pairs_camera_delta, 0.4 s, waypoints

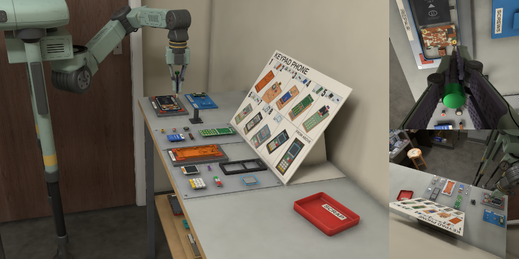R -65 -160 1455, -3 91 42, 99 -3 14, 6. Base. Camera 1420, 3 -91 -42

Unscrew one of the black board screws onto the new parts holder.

position x=+16 y=-4 z=+8 rotation rx=-0.5 ry=+16.4 rz=+7.7 grip=-5 | base forward=+0 left=+0 turn_left=+0.0
